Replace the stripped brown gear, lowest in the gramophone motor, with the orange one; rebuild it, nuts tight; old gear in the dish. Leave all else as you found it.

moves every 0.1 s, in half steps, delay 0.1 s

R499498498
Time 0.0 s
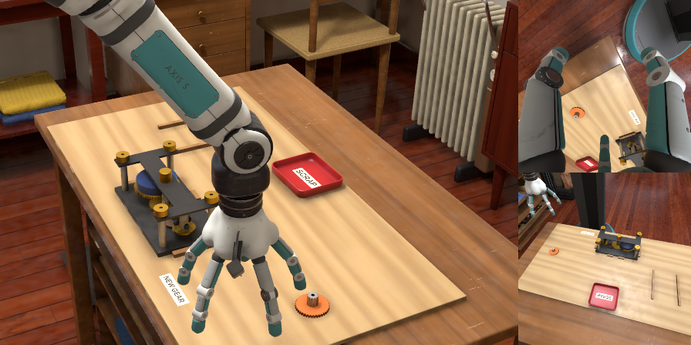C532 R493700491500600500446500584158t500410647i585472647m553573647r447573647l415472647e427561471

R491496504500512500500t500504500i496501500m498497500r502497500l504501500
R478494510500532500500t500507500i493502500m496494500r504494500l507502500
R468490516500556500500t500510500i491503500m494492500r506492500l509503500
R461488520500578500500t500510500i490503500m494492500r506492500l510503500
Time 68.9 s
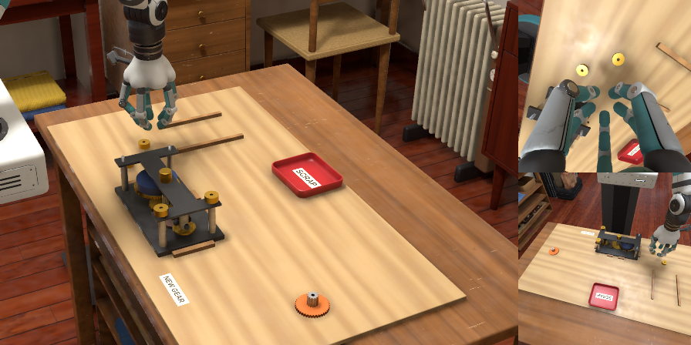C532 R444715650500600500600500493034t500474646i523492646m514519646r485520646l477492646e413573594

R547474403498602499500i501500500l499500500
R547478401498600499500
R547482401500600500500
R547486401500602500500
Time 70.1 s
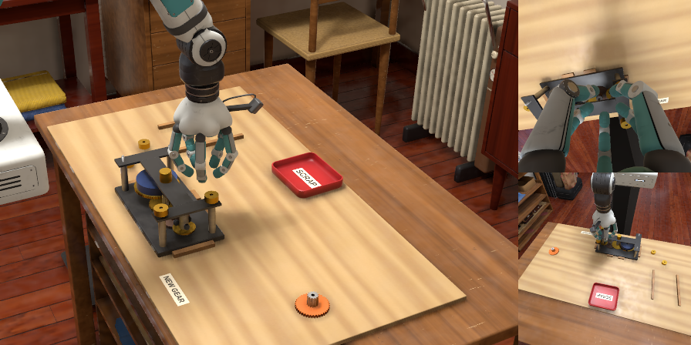C532 R475708588499600501431500427038t500473647i525492647m516522647r484521647l475492647e424561562

R508508479498522499500
hold
hold
hold
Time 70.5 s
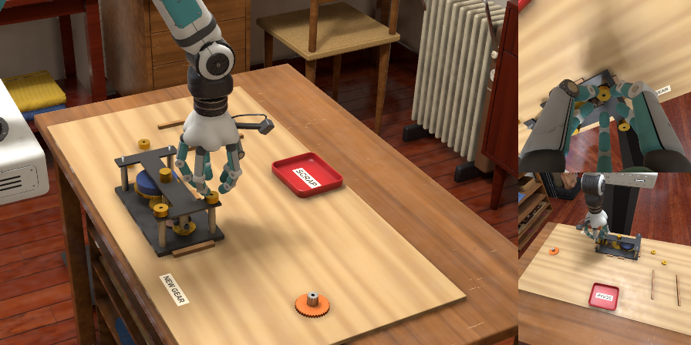C532 R478710583499600501417500444038t500473647i525492647m516522647r484521647l475492647e427562560

hold
hold
R501500498
hold
hold
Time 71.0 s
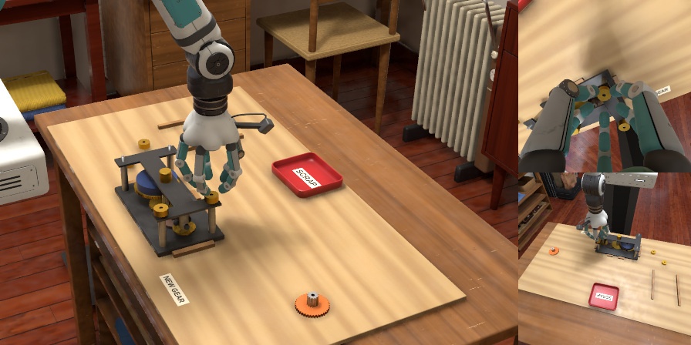C532 R478710583500600500418500443038t500473647i525492647m516522647r484521647l475492647e427562560

hold
R498516499
R498534499
R498536499
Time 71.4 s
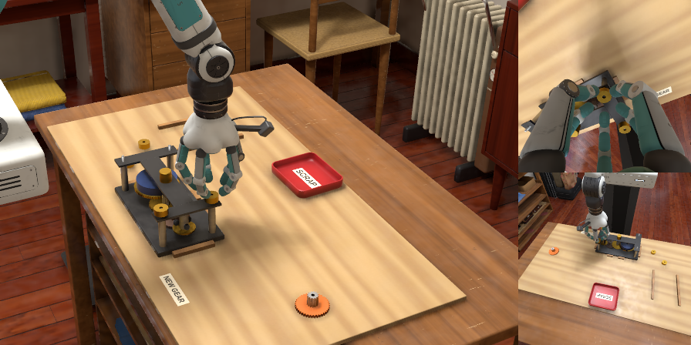C532 R478713583500600500418500443038t500473647i525492647m516522647r484521647l475492647e428563560

R499524498
R497512497
hold
hold
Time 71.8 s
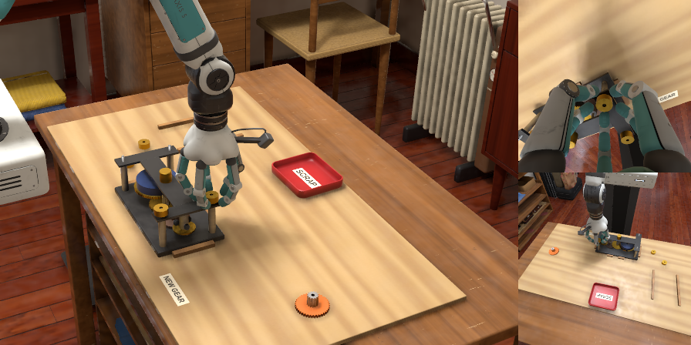C532 R478718583500600500418500443038t500473647i525492647m516522647r484521647l475492647e432566562

R501498498t500502500i498501500m499498500r501499500l502501500
Rt500505500i495502500m497496500r503496500l505502500
Rm497496500
R499500498t500505500i495502500m497496500r503496500l505502500
Rt500505500i495502500m497495500r503496500l505502500
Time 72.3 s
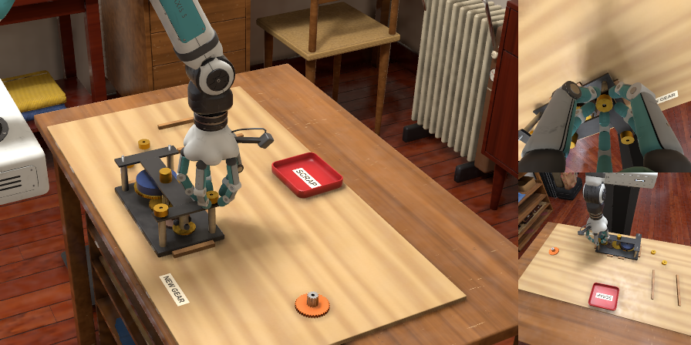C532 R478718583500600500418500443031t500477647i522493647m514519647r486519647l478493647e432566562

Rt500505500i495501500m497495500r503496500l505502500
Rt500505500i494501500m497495500r504495500l501500500
Rt500500499i497501499m499499499r501499499
Rt500506497i492503495m494492495r505493495l510503495
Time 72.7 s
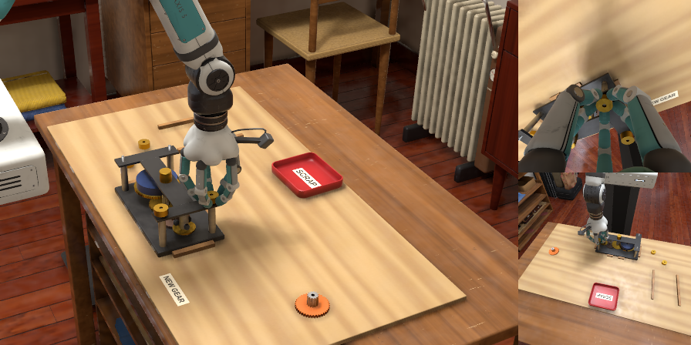C532 R478718583500600500418500443023t500481648i518494648m512516648r488516648l481494648e432566562

Rt500512493i484505490m489486490r510486490l518506490
Ri485505491m490487491r510487491
hold
hold
R499498498500472500500m490487491
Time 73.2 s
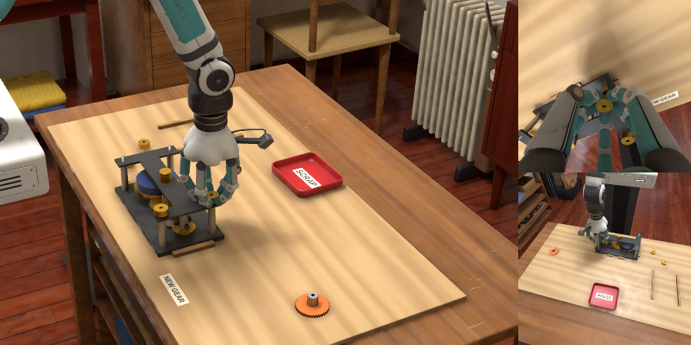C532 R478718583500600500418500443021t500482646i517495646m511515647r489515646l482494647e432566562

R499498498500442500500r508487492
R499496498501418498500
R499496498501402498500
R499498498500394500500t500512494i484504491m490485490r511487491l517508490
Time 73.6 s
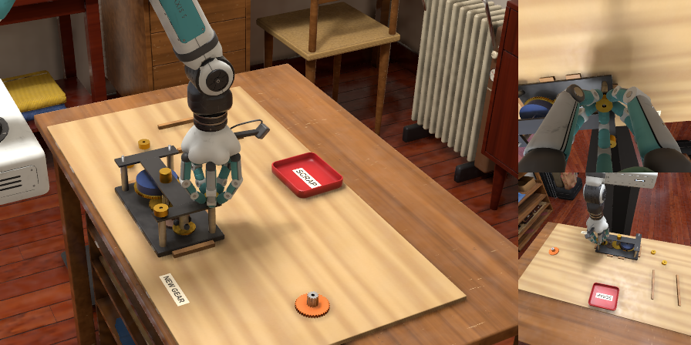C532 R478718583500600500452500412021t500481646i517495646m511515647r488514646l482493647e432566562

R499498498499394502500t500514492i481505488m488483488r513484488l520510487
R499496498500394500500t500515492i480505487m487482487l521510487
R499496498500392500500
R499496498500392500500
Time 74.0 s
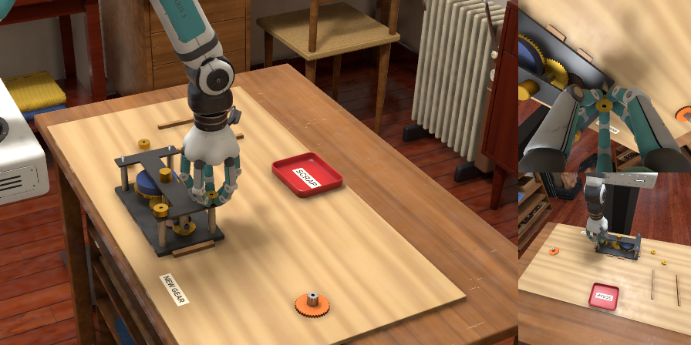C532 R478718583500600500529500404020t500482646i517495646m511515647r489514646l483494647e432566562

R499496498502394501500
R499496496502394501500
R499496496500394500500
R499496496500392500500
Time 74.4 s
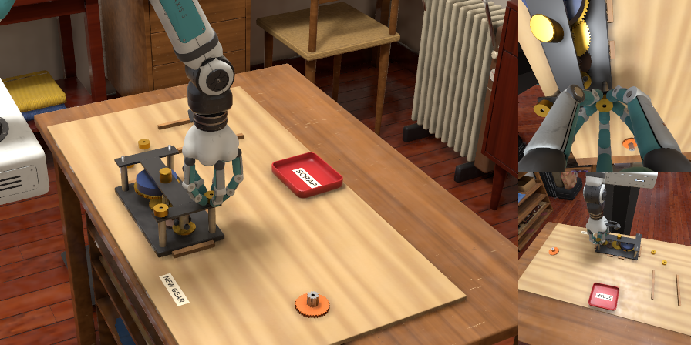C532 R478718583500600500583500445020t500482646i517495646m511514647r489514646l483494647e432566562

R499496496500392500500
R501496496500394500500i479504488r512483488l520510487
R501496498500394500500
R501496498500394500500
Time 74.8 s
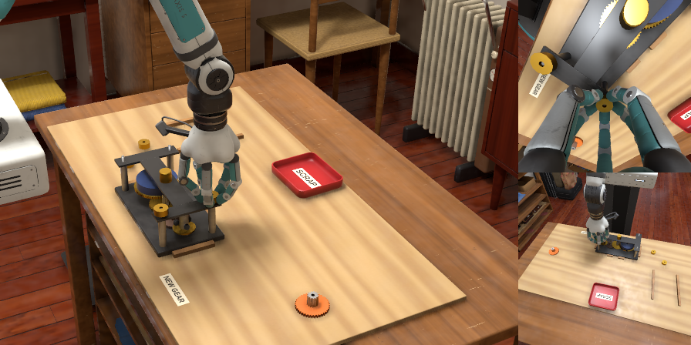C532 R478718583500600500595500531020t500482646i517495646m511514647r490514646l483494647e432566562

R501496496500392500500
R501496496500392500500
R501496496500394500500
R501498496500394500500
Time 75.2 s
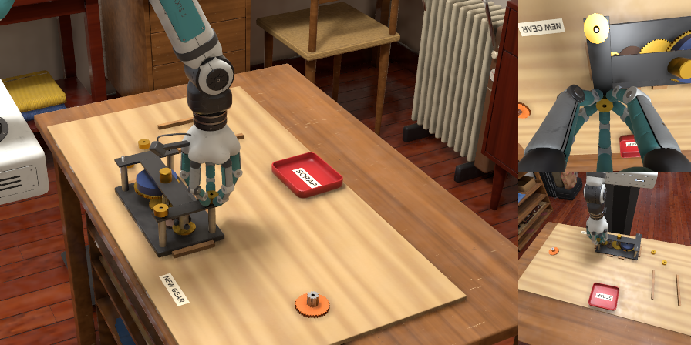C532 R478718583500600500545500589020t500482646i517495646m511514647r490515646l483494647e432566562

R501496498500394500500
R501496498500392500500
R501498498500392500500
R501496498500394500500
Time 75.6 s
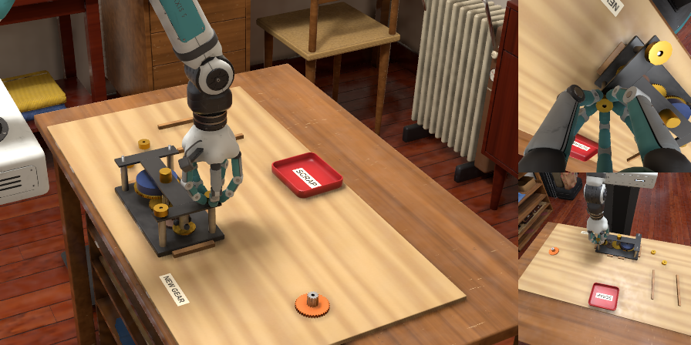C532 R478718583500600499477500597020t500482646i517495646m511514647r489515646l483494647e432566562

R501496498502394501500
R501498498502392501500
R501496498501394498500i479504487m486483487l519511487
R501496498501394498500t500513493i481503489m487484488r511484489l518510489
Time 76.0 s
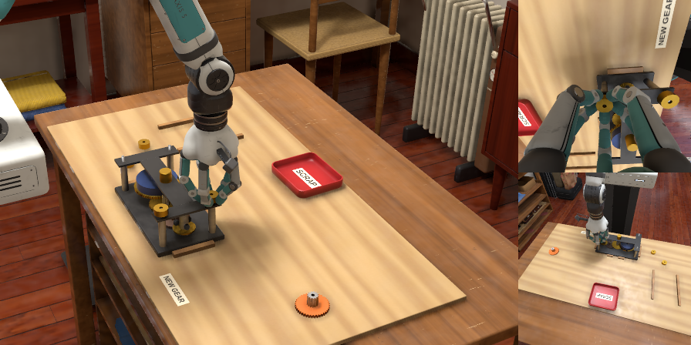C532 R478718583500600500410500543020t500482646i516495646m511514647r489515646l483494647e432566562

R501498498500404500500t500506497i491502496m494493496r505493496l508504496
R499498498500422500500t500499500i500500501m500499500r500499500l500499500
R499498498500450500500i501500500m501500500r500501500
R499498498t500499500l500500499
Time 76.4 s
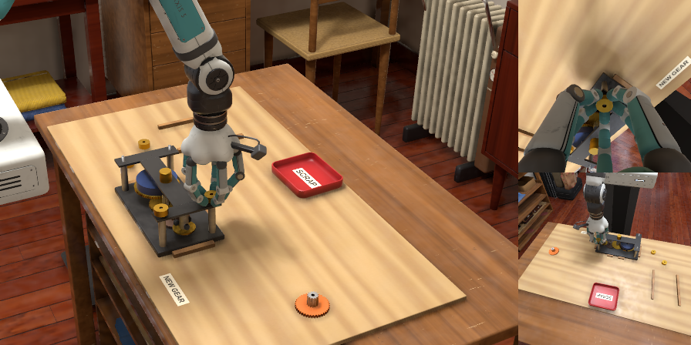C532 R478717583500600500402500481023t500481647i518495647m512516647r488515647l481493647e432566562

R499498498500496500500i501499499m501500499r500501499l500501499
Rt500498499i501499499m501501499r500501499l498500499
Rt500495499i506497499m503505499r497504499l495499499
Rt500495500i505498500l494499500
Rm501503500r498503500l496499500
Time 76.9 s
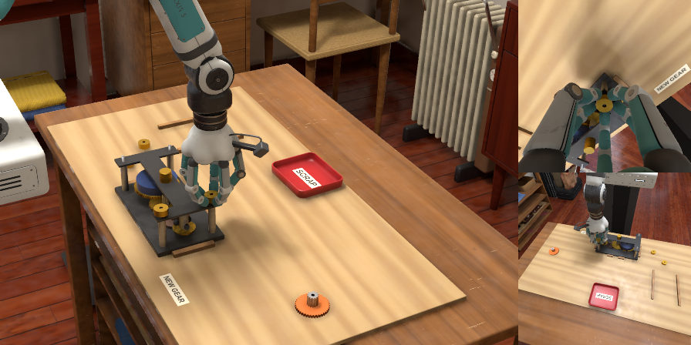C532 R478717583500600500403500476027t500478646i520494646m513517646r487517646l479493646e432566562

R501500498500510500500
R501500498500536500500l501500500
R499498498500564500500i500499500
R498498499500586500500
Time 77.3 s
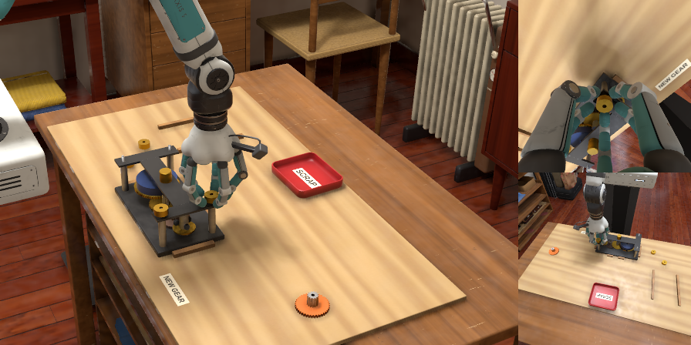C532 R478718583500600500401500488034t500475646i524493646m515520646r486520646l476492646e432566562

R498498499500596500500
R499500498501600498500
R499500498501602498500
R499498498500606500500
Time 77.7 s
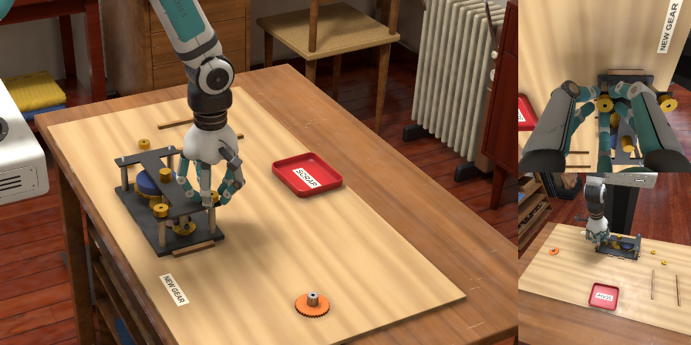C532 R478718583500600500415500553034t500475646i523492646m515520646r486520646l477492646e432566562

R499498498500608500500
R501500498500606500500
R500500500500606500500
R499498498500608500500
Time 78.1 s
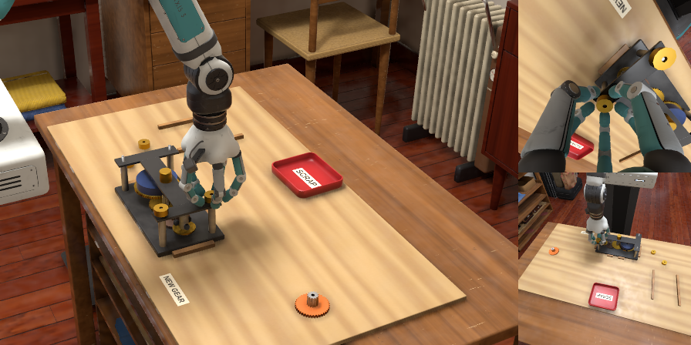C532 R478718583500600500469501595034t500475646i523492646m515520646r486520646l477492646e432566562

R499498498500608500500
R499498498500608500500
R499498498500608500500
R499498498500606500500
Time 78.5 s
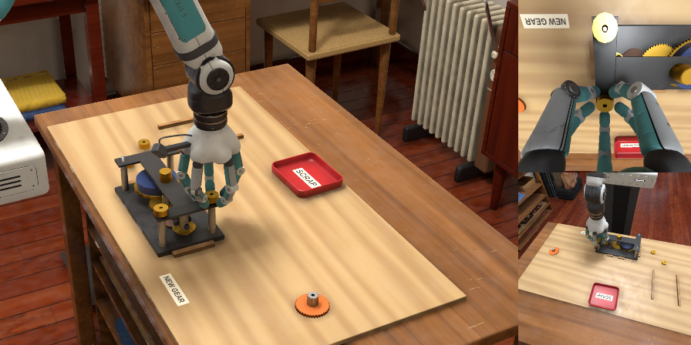C532 R478718583500600499555501584034t500475646i523492646m515520646r486520646l477492646e432566563

R499498498501606498500
R501500498501608498500
R499498498500608500500
R499498498500608500500
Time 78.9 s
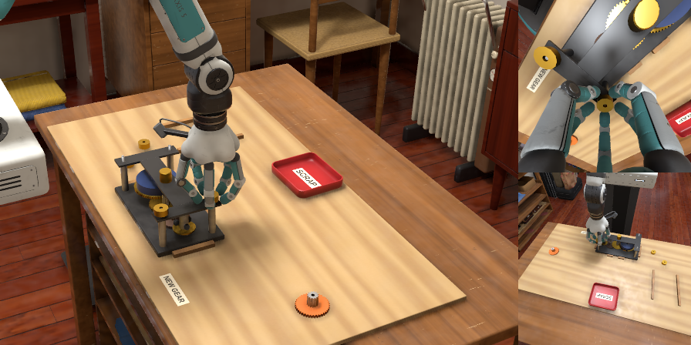C532 R478718583500600499598500519034t500475646i523492646m515520646r486520646l477492646e432566562

R499498498500608500500
R498500499500606500500
R500498500501606498500
R501498498501608498500t500502500i498501500m499499500r500499500l502501500
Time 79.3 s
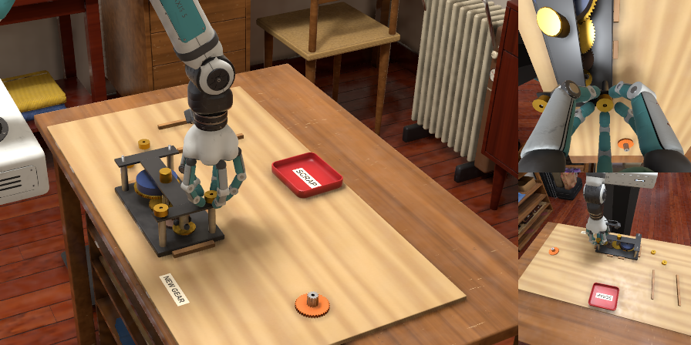C532 R478718583499600499582500443034t500475646i523492646m515520646r486520646l477492646e432566562

R499498498500608500500t500505500i496502500m497497500r502497500l504502500
R499498498500604500500m497496500l504502500
R499498498500590500500t500505500i495502500r502497500l505502500
R499498498500572500500t500505500i495501500m497496500r502497500l505502500
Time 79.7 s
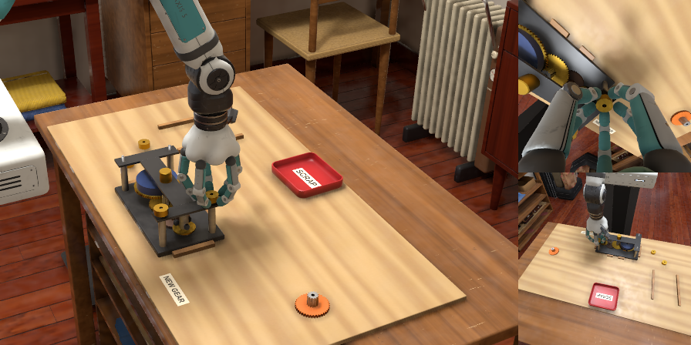C532 R478718583500600500517500402028t500479646i521493647m513518646r487518646l479493647e432566562

R499500498501540498500t500499500i495501500m497496500r502497500l505501500
R499500498501506498500t500499499i500500499m497496500r503497500l501500499
R499500498500472500500t500505498i495503497m497496497r502497498l506501497
R501500498500442500500t500511496i488505493m493491493r506491494l513504493
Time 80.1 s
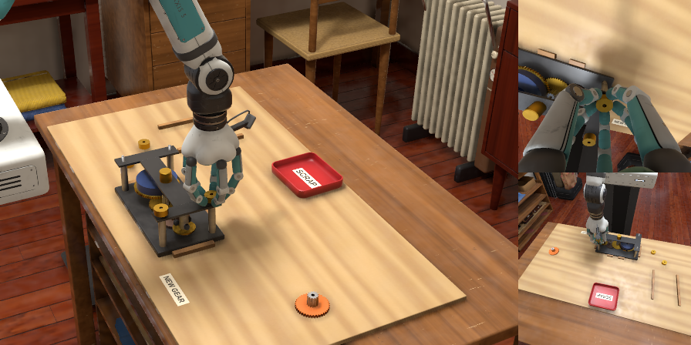C532 R478718583500600500485500401024t500479647i518493647m511515647r488516647l482494648e432566562

R501498498502416501500t500515493i481506489m490486489r510487490l518507489
R499498498502402501500m491485490r511486490l519507489
R499498498500396500500
R499498498500392500500
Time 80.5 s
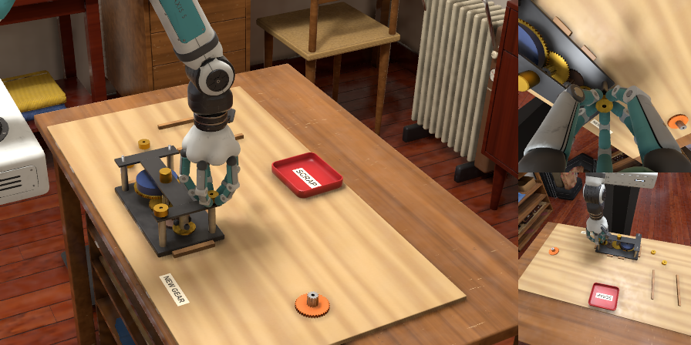C532 R478718583500600500531501405021t500482647i517494646m509515646r489515646l483494647e432566562

R499498498500392500500m491485490
R499496498500392500500
R499496498500392500500
R499498498500394500500
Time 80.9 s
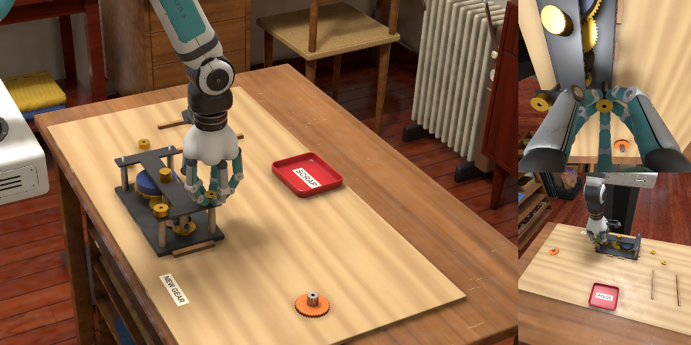C532 R478718583500600500594500465021t500482646i517494646m510515646r490516646l483495646e432566562

R499498498500394500500
R499498498500392500500
R501498496500392500500
R501498496500392500500t500513493i484506491r508485491l518507489
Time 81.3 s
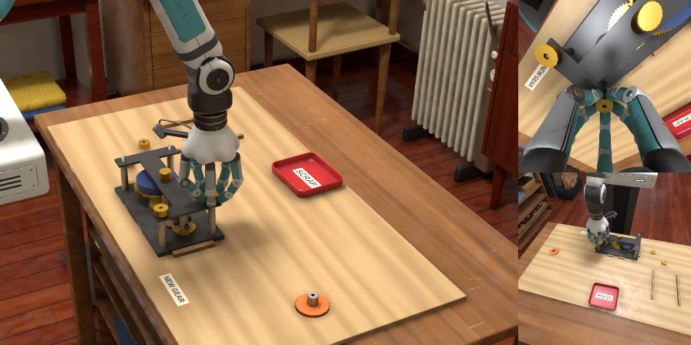C532 R478718583500600500591500542021t500482646i517494646m510515646r490516646l483495646e432566563

R501498498500394500500
R501498498500394500500
R501498498502392501500
R501496498502392501500
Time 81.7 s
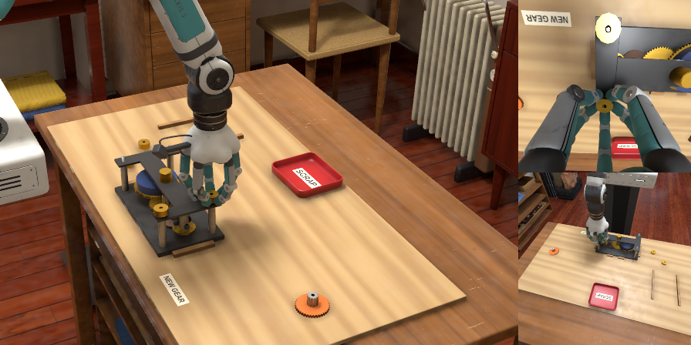C532 R478718583500600499533501594021t500482646i517494646m510515646r489516646l483495646e432566563

R501496498500392500500
R499498498501392498500
R499498498501394498500i483506490m492485491
R501498498500394500500
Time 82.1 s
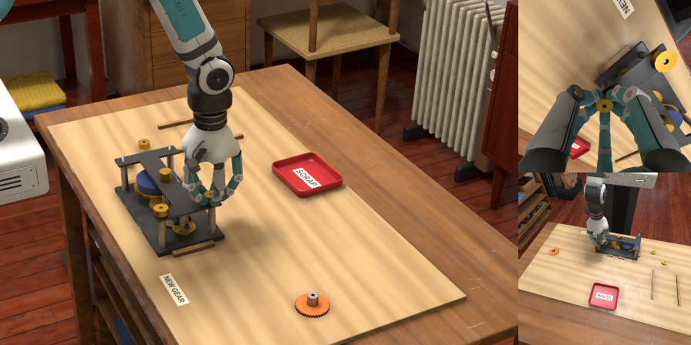C532 R478718583500600500455500589021t500482646i517494646m510515646r489516646l483495646e432566562

R501498498500392500500
R499498498500392500500
R499498498500394500500t500511495i487505493m493488493r507488493l515506492
R499498498500408500500t500504498i495502497m497495497r503495497l506502497
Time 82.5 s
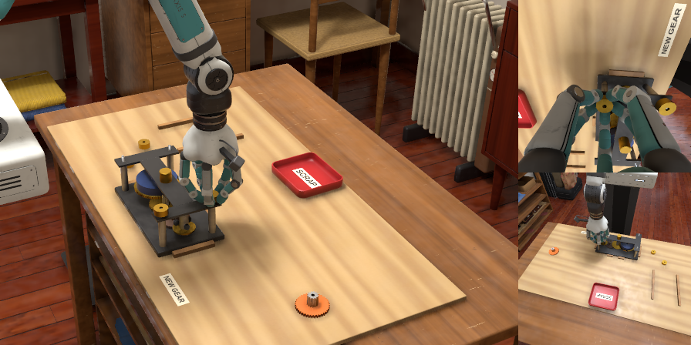C532 R478718583501600500405501531021t500482646i517494646m510515646r489516646l483495646e432566562

R499498498502426501500t500499500i501500500m501500500r500501500l499500500
R499498498500456500500m501500500
R499498498500484500500t500499500m501500500r500501500
Ri501500500m501500500l500500499
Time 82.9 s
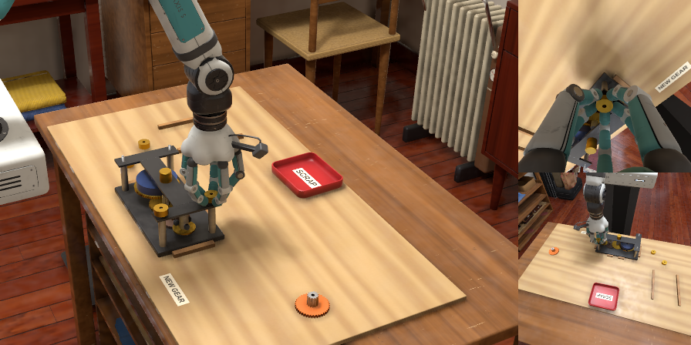C532 R478718583500600500403500477024t500480647i518494647m510516647r488517646l481494647e432566562

Rt500498499i502499499m502502499r498502499l498500499
Rt500495499i505498499m503504499r497503499l495498499
Ri505498500r497503500l495498500
R499498498500504500500m502502501r498502501
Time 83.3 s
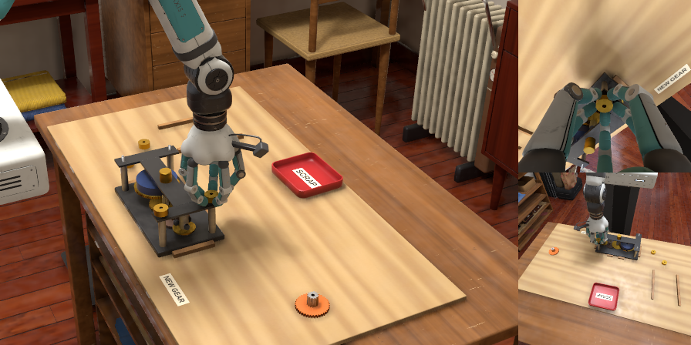C532 R478718583500600500403500476027t500479646i519494646m512517646r488518646l480494646e432566562

R501498498500526500500t500499501l499499501
R500498500500552500500m501500501
R498500499500578500500
R499500498500596500500
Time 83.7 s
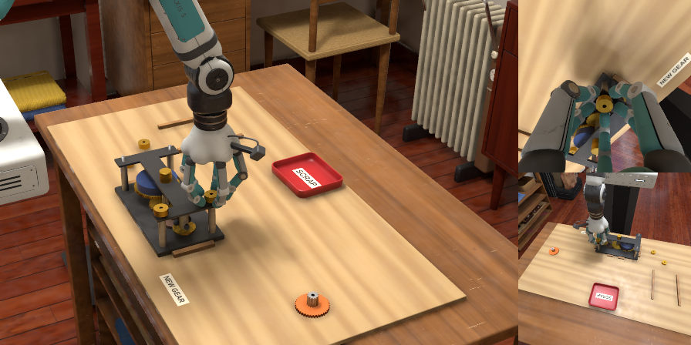C532 R478717583500600500401500489034t500475646i524492646m514520647r485521646l476492647e432566562

R499500498500604500500
R499498498500606500500
R499498498500606500500
R499498498500606500500
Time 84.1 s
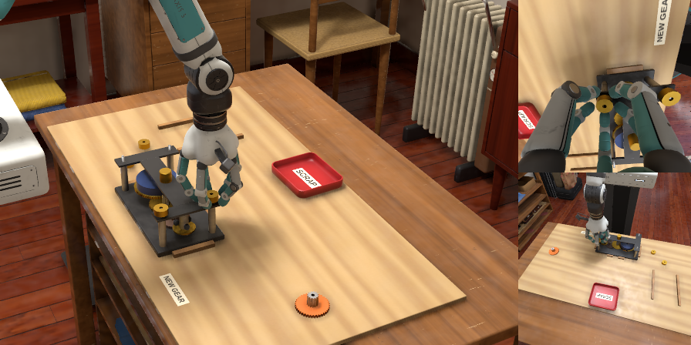C532 R478718583500600500423500564034t500475647i524492646m514520647r485521646l476492647e432566562

R501500498500606500500
R500500500500606500500
R498498499500606500500
R499498498500606500500
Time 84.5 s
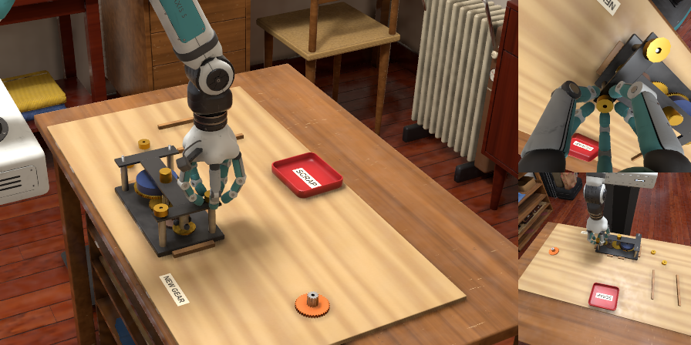C532 R478718583500600500492500600034t500475647i524492646m514520647r485521646l476492647e432566563

R499498498500606500500
R499498498500606500500
R499498498500606500500
R499498498500606500500
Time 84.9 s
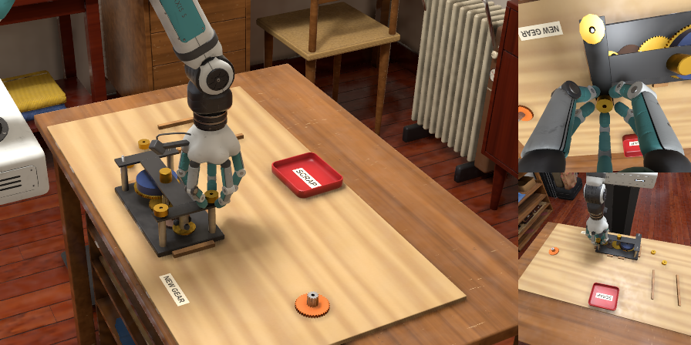C532 R478718583500600500557500582034t500475647i524492646m514520647r485521646l476492647e432566562

R501498498500606500500
R501498498500606500500
R499500498500606500500
R499500498500606500500
